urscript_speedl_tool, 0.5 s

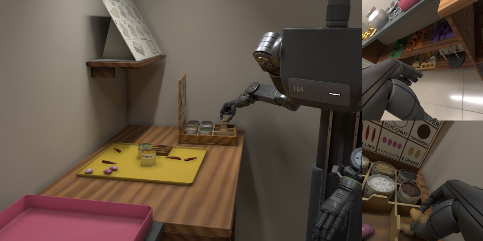R 215 441 1807, -32 94 -9, -78 -20 59, 9, tips 13 26 104, 13 58 105, 5 37 55, -8 35 49, -18 34 44. L 384 518 898, 0 100 -1, 86 0 51, 81, tips 13 10 103, 18 -89 104, 3 -90 105, -11 -90 102, -24 -88 86. Base. Camera 521, 0 24 97, 100 0 0

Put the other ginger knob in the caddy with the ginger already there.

speedl(in_tool([-0.018, -0.015, 0.071, 0.00, 0.00, 0.00]), a=5) # right
rq_move(255) # right
set_thumb([0.000, 0.000, 0.000]) # right
set_index([0.000, 0.000, 0.000]) # right
set_middle([0.000, 0.000, 0.000]) # right
set_ring([0.000, 0.000, 0.000]) # right
set_little([0.000, 0.000, 0.000]) # right
speedl(in_tool([0.000, 0.000, 0.000, 0.00, 0.00, 0.00]), a=5) # left
rq_move(0) # left
set_thumb([0.000, 0.000, 0.000]) # left
set_index([0.000, 0.000, 0.000]) # left
set_middle([0.000, 0.000, 0.000]) # left
set_ring([0.000, 0.000, 0.000]) # left
set_little([0.000, 0.000, 0.000]) # left
set_base([0.000, 0.000, 0.000])
